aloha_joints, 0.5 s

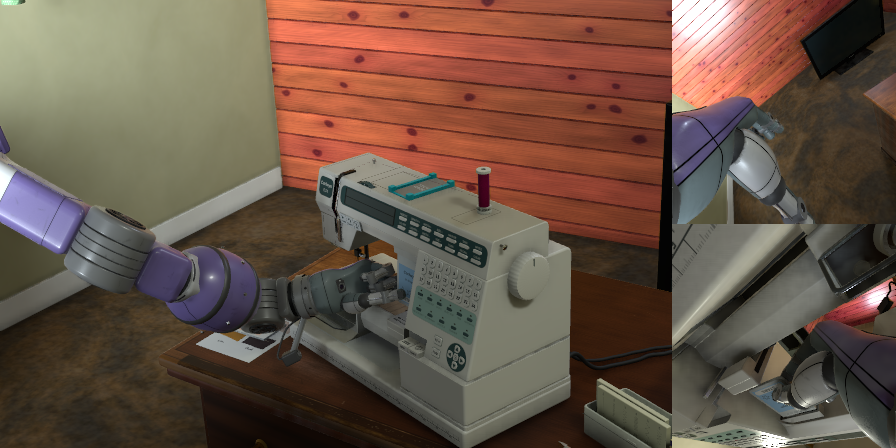R joints 41 72 -49 75 -41 -74 34, 417 -725 141, -14 -94 29, 99 -15 -1, 0, tips 15 41 124, 16 55 126, 7 45 63, -10 42 56. L joints 160 17 -75 90 96 -107 75, 420 -16 528, 0 0 -100, -100 0 0, 96, tips 15 12 123, 21 -106 124, 4 -106 125, -13 -107 122. Torso joints 418. Camera -718 -1567 851, 71 59 -39, 62 -78 -7
[2.796, 0.296, -1.309, 1.571, 1.676, -1.862, 1.305, 1.00, 0.015, 0.012, 0.123, 0.021, -0.106, 0.124, 0.004, -0.106, 0.125, -0.013, -0.107, 0.122, 0.723, 1.265, -0.852, 1.306, -0.711, -1.292, 0.587, 0.00, 0.015, 0.041, 0.124, 0.016, 0.055, 0.126, 0.007, 0.045, 0.063, -0.010, 0.042, 0.056, 0.418]

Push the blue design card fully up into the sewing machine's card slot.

[2.796, 0.296, -1.309, 1.571, 1.677, -1.863, 1.305, 1.00, 0.015, 0.012, 0.123, 0.021, -0.106, 0.124, 0.004, -0.106, 0.125, -0.013, -0.107, 0.122, 0.721, 1.277, -0.848, 1.319, -0.703, -1.292, 0.582, 0.00, 0.016, 0.051, 0.120, 0.018, 0.046, 0.122, 0.007, 0.045, 0.062, -0.010, 0.042, 0.056, 0.418]
